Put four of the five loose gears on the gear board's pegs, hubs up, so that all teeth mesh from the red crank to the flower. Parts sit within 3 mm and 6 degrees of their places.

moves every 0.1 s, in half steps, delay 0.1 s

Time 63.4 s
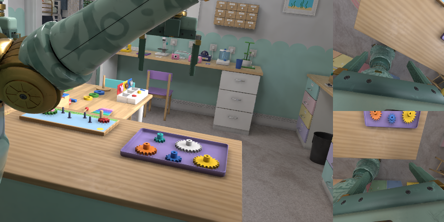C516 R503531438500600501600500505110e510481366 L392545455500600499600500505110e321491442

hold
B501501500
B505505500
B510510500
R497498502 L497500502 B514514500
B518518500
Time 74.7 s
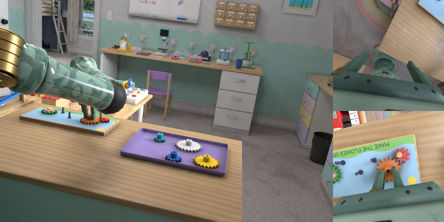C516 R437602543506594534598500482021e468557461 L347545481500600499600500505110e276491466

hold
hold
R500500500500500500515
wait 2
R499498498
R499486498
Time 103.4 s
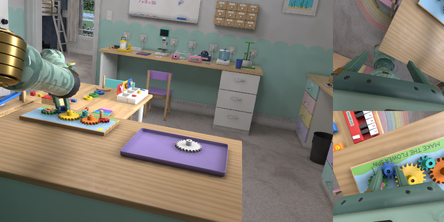C516 R405602562510594532595501469036e431555479 L347545481500600499600500505110e276491466

R502448495
R499426487
R503426464
R506448430e564508482
R509474410498500501500e575516474
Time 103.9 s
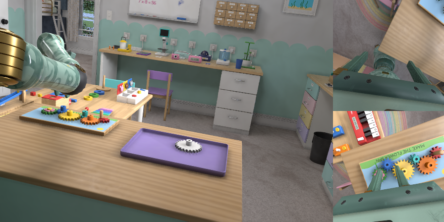C516 R405586556510594533595501469036e436552479 L347545481500600499600500505110e276491466

R511484406
R509490419
R505494440
R502498462
hold
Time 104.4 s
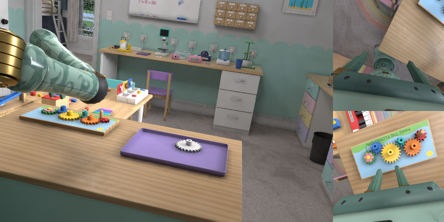C516 R408582535509594533595501470036e453554472 L347545481500600499600500505110e276491466

R500500496
hold
hold
hold
hold
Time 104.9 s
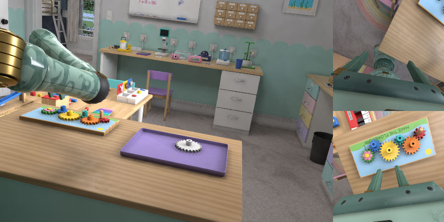C516 R408582534509594532595501469036e454554472 L347545481500600499600500505110e276491466

hold
hold
hold
hold
hold
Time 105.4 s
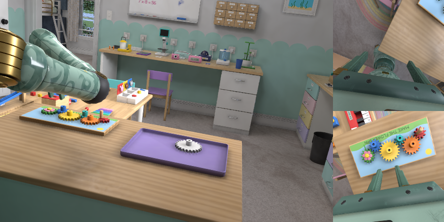C516 R408582534509594532595501469036e454554472 L347545481500600499600500505110e276491466

done
